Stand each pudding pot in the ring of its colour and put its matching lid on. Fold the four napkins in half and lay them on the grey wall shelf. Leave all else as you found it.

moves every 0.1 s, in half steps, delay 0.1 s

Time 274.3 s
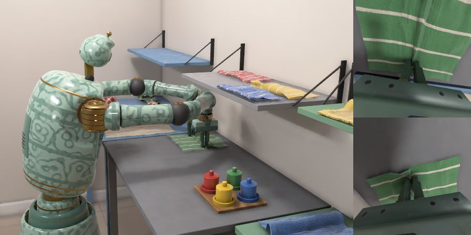C515 R536654698502600500405502470009e503597633 L520654742499600500405499470010e450595758

R500506500501500503504 L498508499500500500504
hold
R500506500500500500495 L498506499499500502495
hold
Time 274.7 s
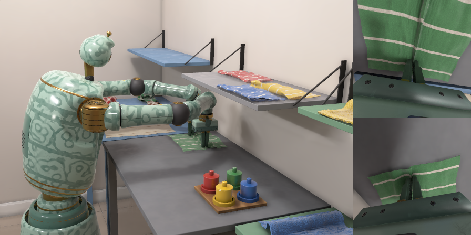C515 R536654698501600500405501470005e503597633 L519654742500600500405500470005e450595758

L500506500
hold
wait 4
R499504497
R501502498501502503500 L500504500499500497500
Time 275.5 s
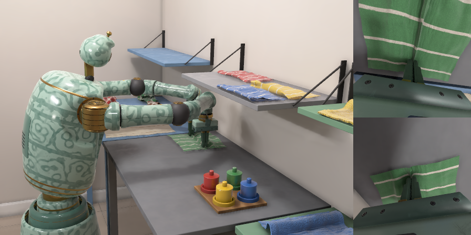C515 R536654698502600500405502470002e503597633 L519654742499600500405499470002e450595758

R500498500 L500500500
R500494500500502500500 L499494502501500498500
R499486497499500496500 L500486500502500494500
R499478497501500492500 L498478499503500491500
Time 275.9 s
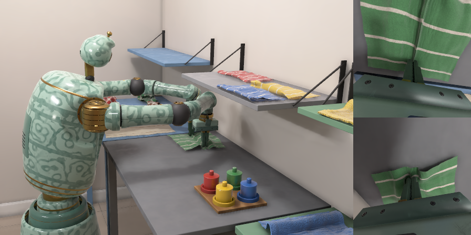C515 R536654698501600501404501471002e503597633 L520654742500600500405500470002e450595759

R498476499504500489500 L498474499504500489500
R498476499505500485500 L498474499505500485500
R498474499507500481500 L498474499505500481500
R498472499506500479500 L496474499506498477500
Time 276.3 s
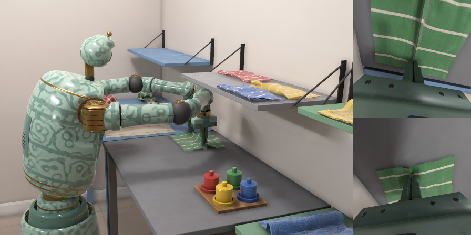C515 R536649698509600503405510471002e504595629 L520649742509600503405510470002e447592763

R496474499507500475500 L496474499507498475500
R496476499508500471500 L497476497509500474500
R496476499510500472500 L497476497510500472500
R496476499510500472500 L495474496508498471500
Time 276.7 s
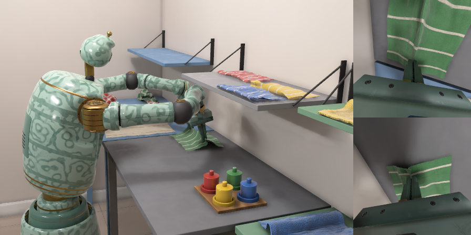C515 R535644698527596508409528471002e505592622 L519644742527596509409528471002e441589771

R496476501508498471500 L494474498508498471500
R496476499508498471500 L494476498508500471500
R494474498509500474500 L495474496508500473500
R492472497509500474500 L492472493509498474500
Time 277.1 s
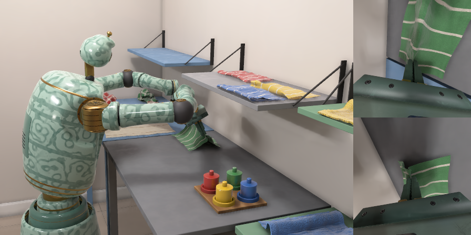C515 R535639698547587515417549473002e506591617 L518639741547587515417549473002e436587776

R487468495507500475500 L488466493509498476500
R481464493506498477500 L482462491508498477500
R477460492507498479500 L476460489507498481500e487478508
R472460490506498483500 L471460485506498483500e487474506
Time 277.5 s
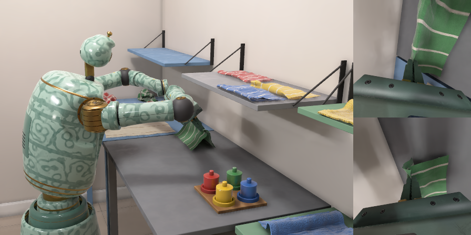C515 R532632697562576521428565476002e506587614 L516632740562576521428565475002e432585779

R465464485501498490500 L462464482504498489500
R456470482 L454470481501498496500
R447476477499500504500 L446478479499498504500
R439484474497500508500 L441484475497498509500
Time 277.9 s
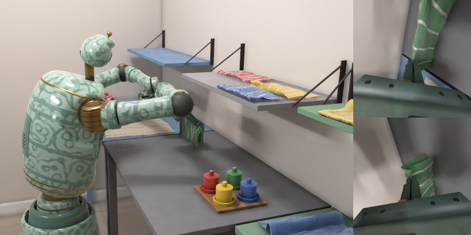C515 R525624694567570524434571477002e505582611 L508624736568570524435572476002e429580781

R435488473494498511500 L436488471497500514500
R435488473493498512500 L435488473496500516500
R437486473495500515500 L437488473495498515500
R439486474493500519500 L437486473494498517500
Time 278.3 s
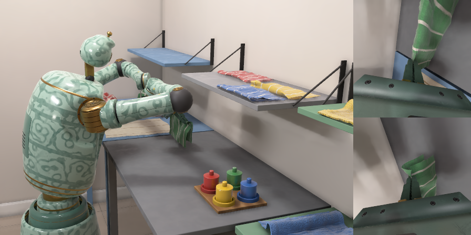C515 R511621689562575523430566474002e504578609 L495621730562575522429566474002e427573781

R441486475490500522500 L439486474492500523500
R443484475489500524500e497482497 L441484475491500526500
R445482476490500528500e495482496 L445484476490500528500
R447482477490500528500e499494497 L449482477492500529500
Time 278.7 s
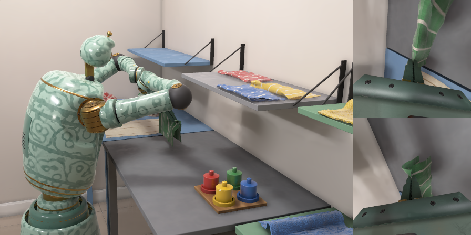C515 R499618684550584518421554471002e504574609 L482618725550584518421554470002e424565779

R452484479491500526500e500500500 L452482479490500528500
R459486483491498524500e499500502 L458486481491500524500
R471490487494500517500e498494499 L471490485494500517500
R482494491496500511500e499500504 L482492491496500511500
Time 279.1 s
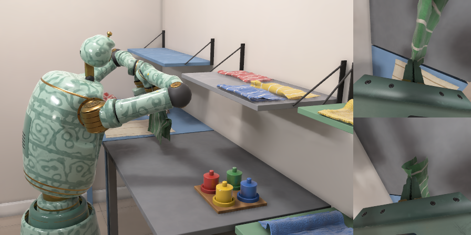C515 R489615679533593512412536468002e503573609 L472615721534593512413536467002e422560778

R491496497e500500500 L491496497
Re499500502 L496498499
hold
hold
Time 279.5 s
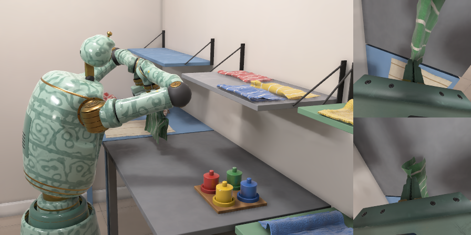C515 R486614678529595511410531468002e503573609 L470614720529595511411531467002e422559777

hold
hold
hold
hold
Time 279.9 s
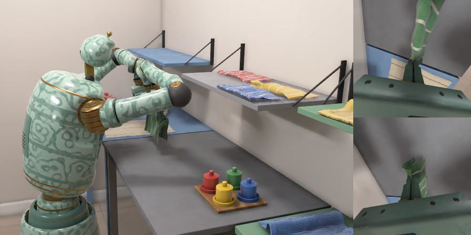C515 R486614678529595511411531468002e503573609 L470614720529595511411531467002e422559777

hold
hold
hold
hold
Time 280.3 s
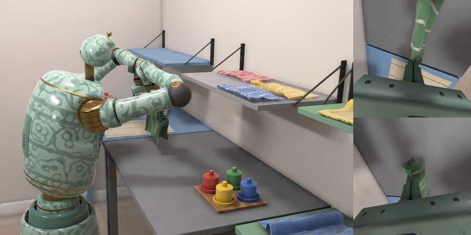C515 R486614678529595511411531468002e503573609 L470614720529595511411531467002e422559777

hold
hold
R498494499 L498494499
R498484499e494486498 L498484499e492482497
R496474499e489474496 L496474499e488470493
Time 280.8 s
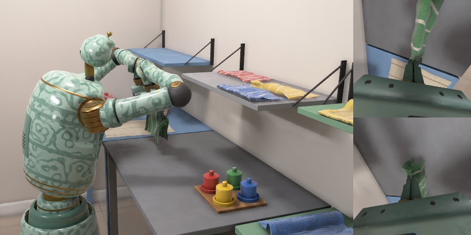C515 R486613678529595511410531468002e503573609 L470614720529595511411531467002e422559777

R494466498e486466493 L495464496e486462493
R496460499501500498500e484462492 L496460499e486460493
R500452500e482454491 L500452500501500498500e484454492
R498446499e481450493 L498446499e483450489
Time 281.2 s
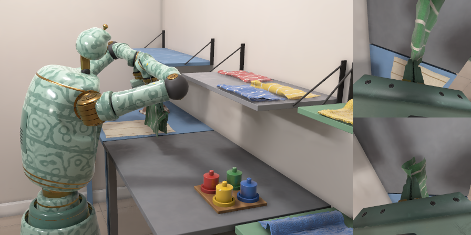C515 R486605678530595511411532468002e500566607 L470605719529595511411531467002e419551776

R498442499e481448493 L498442499e483448489
R498448499e481452493 L498448499e484452490
R498454499e483454494 L500454500e486456491
R498460499e485458495 L498460499e488462493
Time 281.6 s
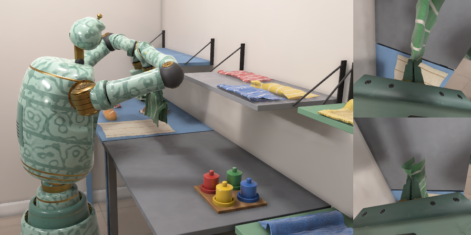C515 R486594678530595511411532468002e496555606 L469594719530595511411532467002e415540773

R498462499e487464495 L498462499e489466494
R500462500e487464495 L500462500e491466495
R500458500e485458495 L500458500e490460492
R498458499e485458495 L499458497e490458492
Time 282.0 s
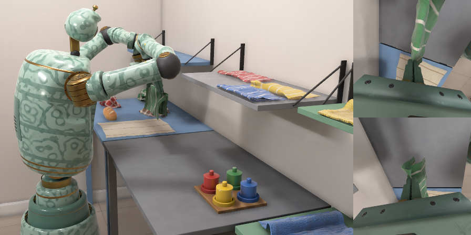C515 R486585678530595511411532468002e493546605 L469586719530595511411532467002e413532772

R498456499e487458495 L499456497e490458492
R500454500e486456497 L500456500e490458492
R500458500e486458497 L500458500e489460494
R497462501e488460498 L498460499e491464495
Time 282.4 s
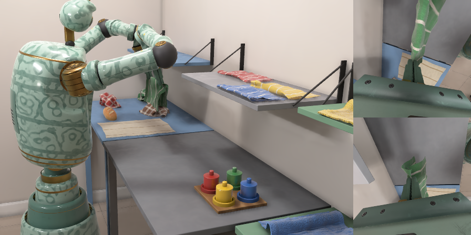C515 R486576678530595511411532468002e490537604 L470576719530595511411532467002e410523770

R498462499e488462498 L498462499e491464495
R498460499e489462496 L500460500e491464495
R500462500e491464497 L500462500e493466495
R500460500e490462499 L500460500e493464495
